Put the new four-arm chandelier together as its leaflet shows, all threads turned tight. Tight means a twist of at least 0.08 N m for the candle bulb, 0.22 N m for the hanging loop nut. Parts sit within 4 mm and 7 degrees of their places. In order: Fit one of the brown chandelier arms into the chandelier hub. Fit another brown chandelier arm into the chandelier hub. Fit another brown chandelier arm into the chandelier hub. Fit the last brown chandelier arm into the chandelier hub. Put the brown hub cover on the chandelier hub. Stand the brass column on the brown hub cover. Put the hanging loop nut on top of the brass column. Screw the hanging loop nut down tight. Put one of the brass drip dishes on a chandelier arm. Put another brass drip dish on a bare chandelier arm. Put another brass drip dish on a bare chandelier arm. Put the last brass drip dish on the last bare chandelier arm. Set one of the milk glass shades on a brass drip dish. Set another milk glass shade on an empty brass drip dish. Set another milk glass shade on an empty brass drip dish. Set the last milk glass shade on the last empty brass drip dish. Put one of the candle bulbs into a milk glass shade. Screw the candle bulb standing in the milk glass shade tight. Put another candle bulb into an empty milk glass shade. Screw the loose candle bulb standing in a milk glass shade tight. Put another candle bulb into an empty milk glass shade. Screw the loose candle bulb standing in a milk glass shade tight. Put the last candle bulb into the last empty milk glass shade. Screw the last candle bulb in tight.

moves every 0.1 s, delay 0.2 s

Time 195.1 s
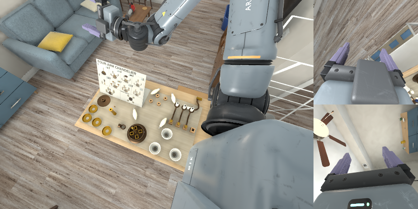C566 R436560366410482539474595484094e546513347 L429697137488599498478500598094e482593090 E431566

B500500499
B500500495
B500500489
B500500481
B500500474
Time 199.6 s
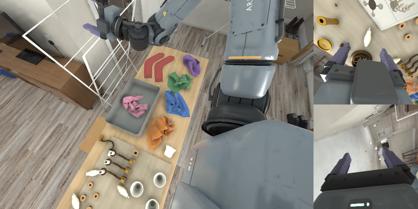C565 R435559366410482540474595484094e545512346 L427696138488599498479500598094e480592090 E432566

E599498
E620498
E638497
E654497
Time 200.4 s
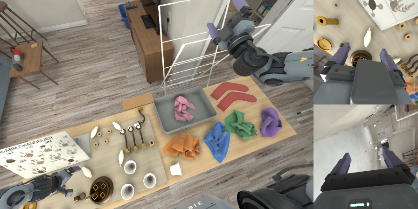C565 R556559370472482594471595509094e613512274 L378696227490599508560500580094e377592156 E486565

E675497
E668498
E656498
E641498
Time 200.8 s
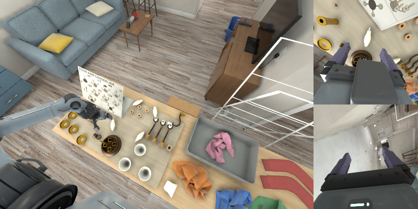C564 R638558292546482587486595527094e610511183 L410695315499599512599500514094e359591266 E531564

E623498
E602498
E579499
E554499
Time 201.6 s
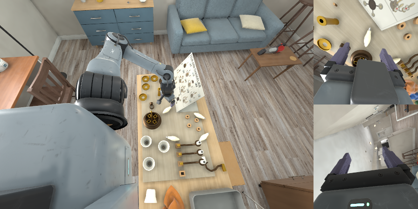C563 R622562149598482506516595526094e515514115 L523699355510599508564500423094e454595372 E584564

hold
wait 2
L500513497500501500460
L500526493500501500460
L501532491500501500460
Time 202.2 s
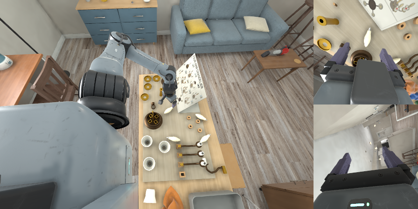C563 R619562146598482504516595526094e512514115 L526699355510599508562500421094e458595374 E585563

L501532493
L500528495500501500465
L499522497
L501512500
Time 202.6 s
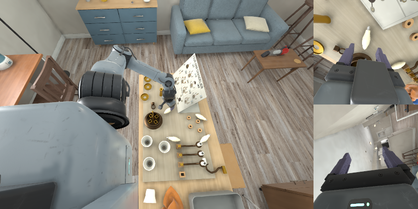C563 R619562146598482504516595526094e512514115 L526713351510599507561500420059e456608368 E585563

L501503500
hold
hold
hold
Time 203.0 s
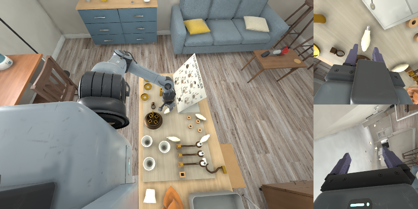C563 R619562146598482504516595526094e512514115 L526718351510599507560500420046e456612366 E585563

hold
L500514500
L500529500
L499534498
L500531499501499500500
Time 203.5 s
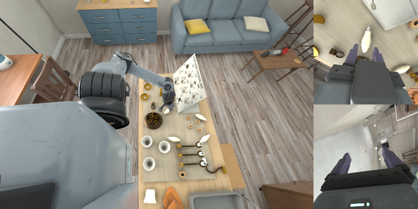C563 R619562146598482504516595526094e512514115 L526722351510599507560500420046e456614365 E585563

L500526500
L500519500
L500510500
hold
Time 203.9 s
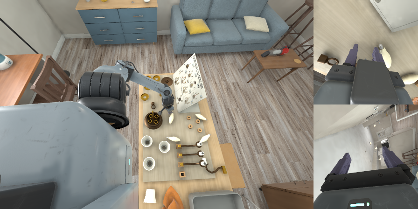C563 R619562146598482504516595526094e512514115 L526735351509599508561500421046e458622359 E585563

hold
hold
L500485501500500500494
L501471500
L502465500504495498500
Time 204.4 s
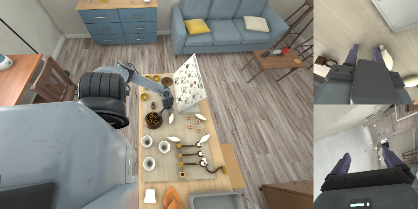C563 R619562146598482504516595526094e512514115 L526736351510599508561501421046e458624358 E585563

L503466498509489497500e495487508
L503475497514484494500
L505484499517480491500
L503490498518478489500
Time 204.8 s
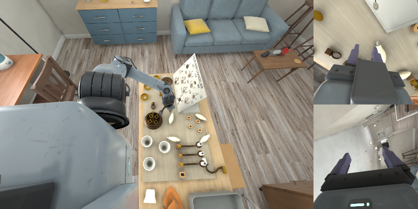C563 R619562146598482504516595526094e512514115 L527722350511598515567504426040e455617363 E585563

L505490498518479488500
L505491497516481488500
L506491495514484488500
L508492490511488490500
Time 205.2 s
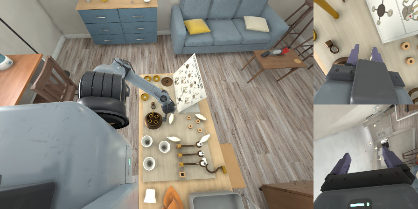C563 R619562146598482504516595526094e512515115 L529717350516588545587508452040e454620360 E585563

L511493485508492493500
L511501483504496496500
L508510486
L504509493
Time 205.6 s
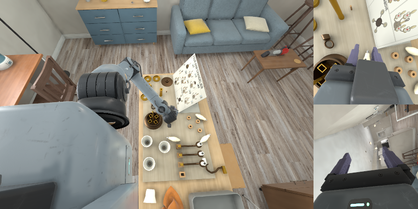C563 R619562146598482504516595526094e512515115 L533713346518576562596501471040e466621361 E585563

L502503497
L500501500
hold
hold
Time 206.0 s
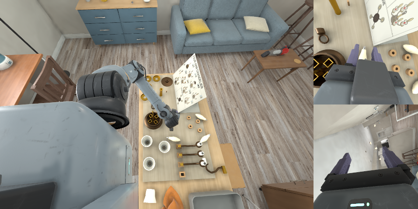C563 R619562146598482504516595526094e512515115 L535716342519575563596500472040e471623359 E585563

hold
L500514500
L500528500
L501533499
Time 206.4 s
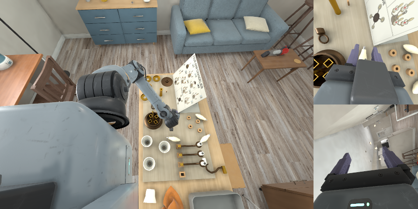C563 R619562146598482504516595526094e512515115 L535717342519576563596500472040e471623359 E585563

L500532499
L500526499
L500519499500500500500
L500510500
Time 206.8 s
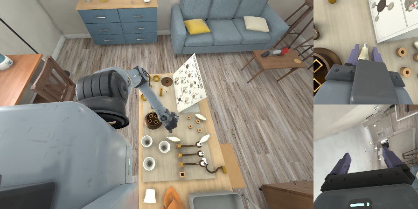C563 R619562146598482504516595526094e512515115 L535731342518575563596500472040e476628354 E585563

hold
hold
hold
L500500500500500500496
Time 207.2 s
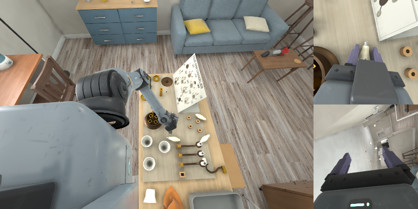C563 R619562146598482504516595526094e512515115 L535735342518575563596500472040e478630352 E585563

hold
L500500500500500500496
hold
L500500500500500500496
hold
L500500500500500500496
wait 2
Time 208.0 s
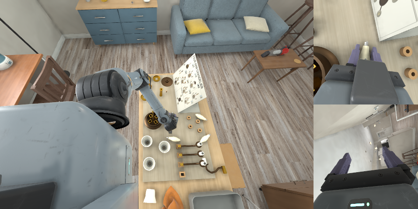C563 R619562146598482504516595526094e512515115 L535735342518575563596500472036e478630352 E585563

L500500500500500500496
hold
L500500500500500500496
L500497500500500500505
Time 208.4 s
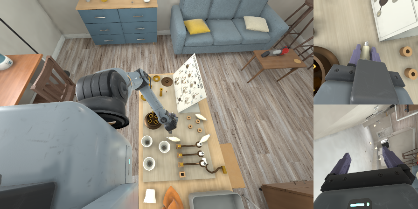C563 R619562146598482504516595526094e512515115 L535735342518575563596500472031e478630352 E585563

L500485500
L500472500500499500500
L498466499498492500500
L496467498497484500500
L494476497497476501500
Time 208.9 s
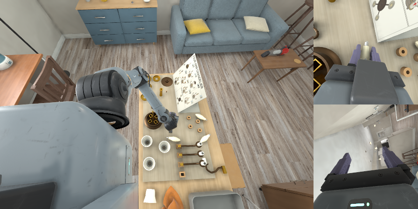C563 R619562146598482504516595526094e512514115 L535728342518575563596500472031e476628355 E585563

L492486497498470501500
L489497495499467501500
L488504494501467501500
L489507494502470501500
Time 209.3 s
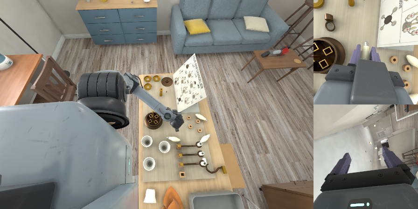C563 R619562146598482504516595526094e512514115 L533717341497579562600500506031e463636346 E585563

L491509494503473501500
L492515493503480501500
L492521493502487501500
L493524494501494501500
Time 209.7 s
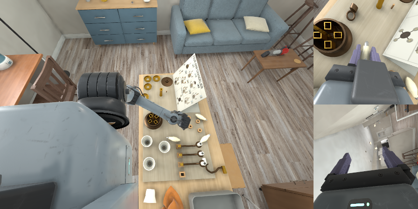C563 R619562146598482504516595526094e512515115 L528720338468577555587500550030e466644334 E585563

L496522496
L499513498
hold
hold
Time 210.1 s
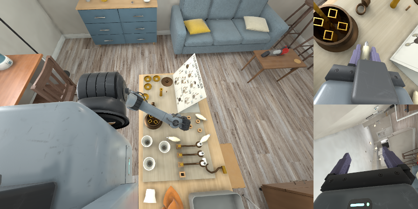C563 R619562146598482504516595526094e512515115 L525730336460575552580500560030e470647328 E585563

hold
hold
L500502500
L500505500
L500506500499500499500
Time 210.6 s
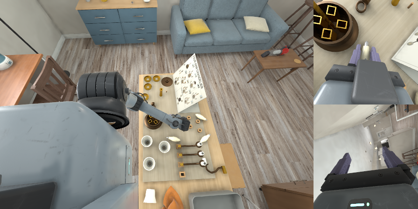C563 R619562146598482504516595526094e512515115 L525731335461576552580500560030e470648327 E585563

L500506500
L500506500
L500506499
L500505499
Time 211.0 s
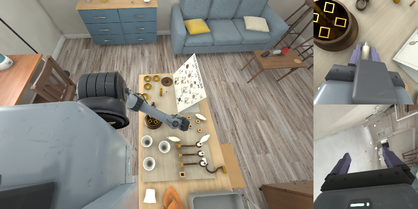C563 R619562146598482504516595526094e512515115 L525733336461576552580500560030e470648326 E585563

hold
L500501500
hold
hold
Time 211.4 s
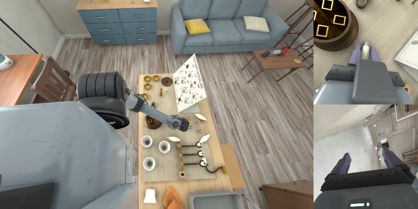C563 R619562146598482504516595526094e512515115 L525735335461576552580500560030e471648326 E585563

L500500500
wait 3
L500500500500500500510
L500500500500500500509
hold
hold
L500498500
L500486500
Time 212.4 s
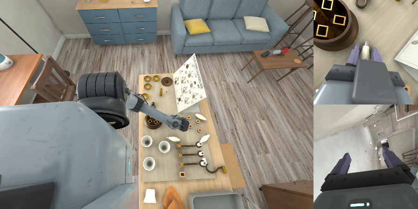C563 R619562146598482504516595526094e512515115 L525735335461576552580500560040e471648326 E585563

L501472500500499499500
L507460500499495496500
L513454499498489492500
L518460497496481487500
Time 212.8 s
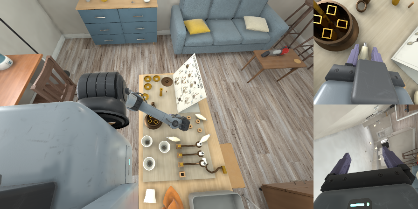C563 R619562146598482504516595526094e512514115 L526728335462577551580499560039e468647328 E585563

L520471496494473484500
L521479495492469484500
L523482495492468485500
L524483495492468487500
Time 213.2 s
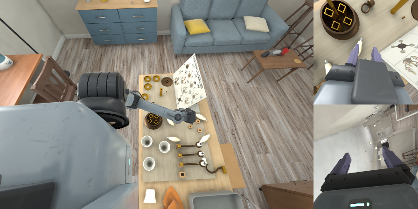C563 R619562146598482504516595526094e512515115 L533712334465586536560491580039e465647328 E585563

L526481495492469489500
L529479496493475492500
L533478497495481495500e529502483
L532483499497489498500e529501484
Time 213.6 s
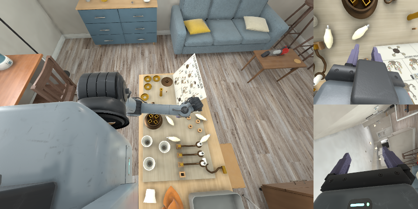C563 R619562146598482504516595526094e512515115 L543703332473596508513495599039e471651318 E585563

L527492499
L517497500
hold
hold
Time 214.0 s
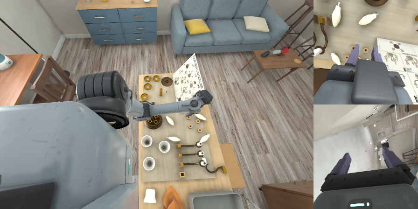C563 R619562146598482504516595526094e512515115 L557696331476597498495500600039e483651313 E585563

hold
hold
B499493500
B497481500
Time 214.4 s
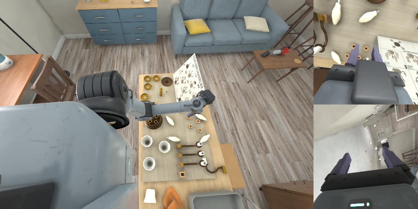C563 R619562146598482504516595526094e512514115 L558696331476597499495500600039e485651313 E585563

B494467501
B492455501
B490447501
B489443501
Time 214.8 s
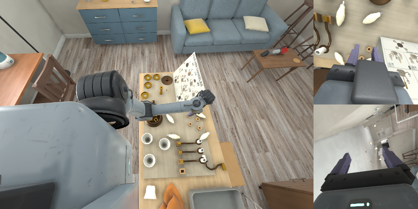C564 R617561144598482503516595526094e509513114 L557695330476597499496500600039e483649312 E585563

B490442501
B491445501
B491453501
B493463501
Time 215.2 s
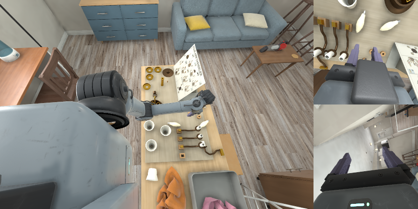C564 R620559142598482503516595526094e513512112 L561694327476597499496500600039e487648310 E585563

B496476500
B498490500
hold
hold
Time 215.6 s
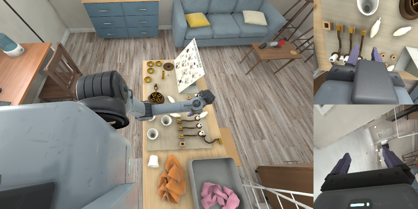C564 R614561144598482503516595525094e507514114 L554696329476597499495500600039e481650312 E585564

hold
hold
hold
hold
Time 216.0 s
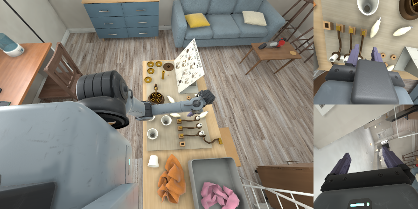C564 R615561145598482503516595526094e507514115 L554695331476597499495500600039e481650313 E585563

L501513496500500500496
L501527492500501500500
L500530492
L500524495
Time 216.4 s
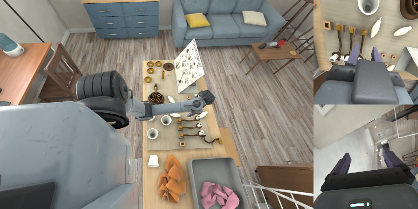C564 R615561145598482503516595526094e507514115 L555698330477597499495500600039e481650312 E585563

L501513498
L500504500
hold
hold
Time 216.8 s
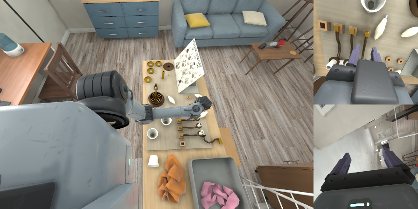C564 R615561145598482503516595526094e507514115 L555708328476597499496500600035e481651308 E585563

hold
hold
L500512500
L500525500
L500530499
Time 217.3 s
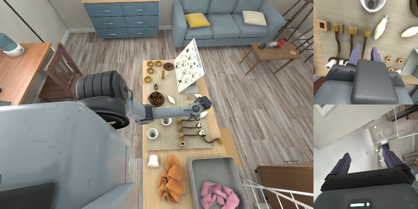C564 R615561145598482503516595526094e507514115 L555708328477597499496500600035e481651308 E585563

L500530500
L500529500
L500526500
L500521500
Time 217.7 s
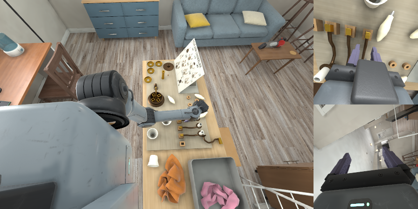C564 R615561145598482503516595526094e507514115 L555722328476597499496500600035e484651304 E585563

L500515500
L500508500
hold
hold
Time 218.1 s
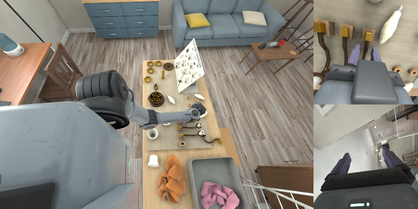C564 R615561145598482503516595526094e507514115 L554730328476597499496500600035e487650302 E585563

L500500500
hold
L500500500500500500464
hold
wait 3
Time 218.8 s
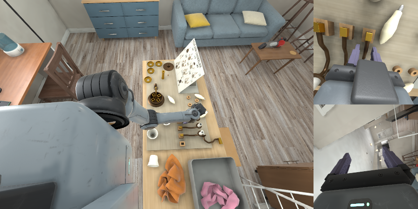C564 R615561145598482503516595526094e507514115 L555730328476597499496500600035e487650302 E585563

hold
hold
hold
L500492500
L500478500
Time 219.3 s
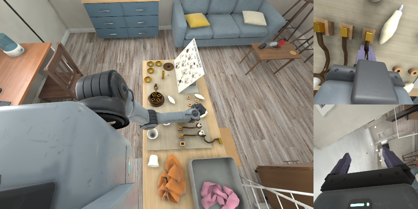C564 R615561145598482503516595526094e507514115 L555730328476597499496500600011e487650302 E585563

L498464503500499500500
L495454508500498500500
L486458520500495500500
L477473535500491499500
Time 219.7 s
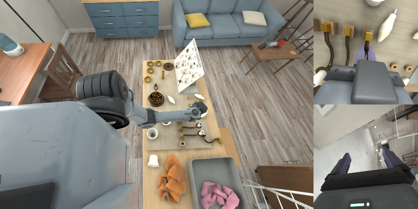C564 R615561145598482503516595526094e507514115 L554721328477597499496500600011e484651304 E585563

L469489545500487499500
L467498548500484500500e484501506
L468501549501481500500
L468502548501480499500
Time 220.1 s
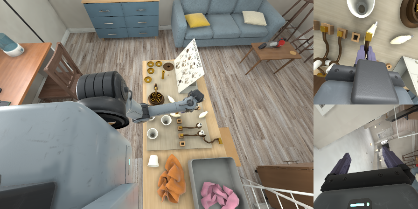C564 R614561145598482503516595526094e507514115 L545709342478598496483500599011e475651311 E585563

L467502549501481499500
L467503548500483500500
L468503546500485500500
L471502544501489500500
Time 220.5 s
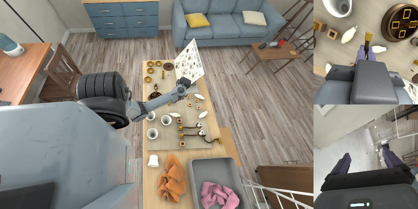C564 R615561145598482503516595526094e507514115 L530710363481598490455500589011e472651314 E585563

L474504539501493500500
L478506534
L482509526
L488512519
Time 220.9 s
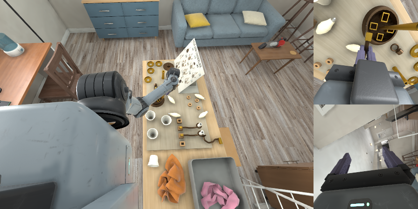C564 R615561145598482503516595526094e507514115 L517711382483598487440501580011e473649320 E585563

L493510511
hold
hold
L500500500
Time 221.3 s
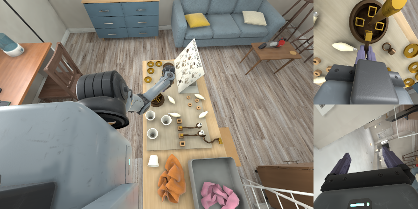C564 R615561145598482503516595526094e507514115 L511716391483598487440500580011e476647323 E585563

L500500500500499500500
hold
L501500500500500500500
hold
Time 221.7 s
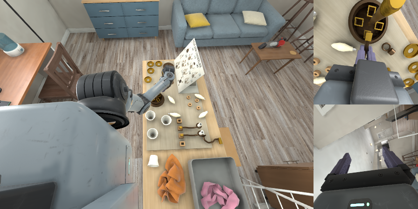C564 R615561145598482503516595526094e507514115 L511716391483598487439500579011e476647323 E585563

L500499501
hold
hold
L500499502
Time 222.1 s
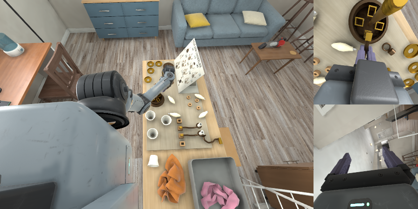C564 R615561145598482503516595526094e507514115 L511716391483598487439500579011e476647324 E585563

hold
hold
hold
L500500500
